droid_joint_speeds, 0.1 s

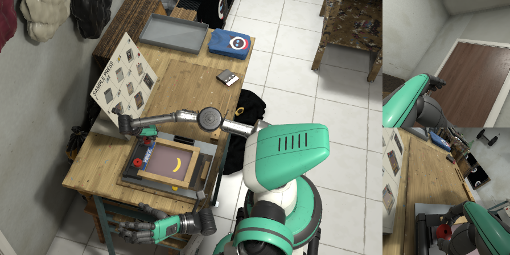R joints 111 4 -123 33 103 -115 146, 609 -211 87, 2 -1 -100, -59 -80 0, 26, tips 14 26 124, 24 65 125, 7 68 125, -10 43 56, -22 42 51. L joints 57 14 8 144 -11 -93 67, 450 325 457, 99 -12 -9, -15 -89 -44, 96, tips 15 12 123, 21 -106 124, 4 -106 125, -13 -107 122, -28 -104 102. Torso joints 221. Base. Camera 166 878 1640, 14 -61 -78, -96 -26 4

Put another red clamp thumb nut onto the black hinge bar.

[0.11, -0.30, -0.98, -0.39, 0.99, 0.07, -0.06, 0.87, -0.022, -0.101, 0.025, 0.010, 0.056, 0.015, 0.001, 0.060, 0.020, 0.000, 0.000, 0.000, 0.000, 0.000, 0.000, 0.04, 0.01, -0.01, -0.01, 0.00, -0.02, 0.00, 0.00, 0.000, 0.000, 0.000, 0.000, 0.000, 0.000, 0.000, 0.000, 0.000, 0.000, 0.000, 0.000, 0.000, 0.000, 0.000, -0.006, 0.000, 0.000, 0.00]
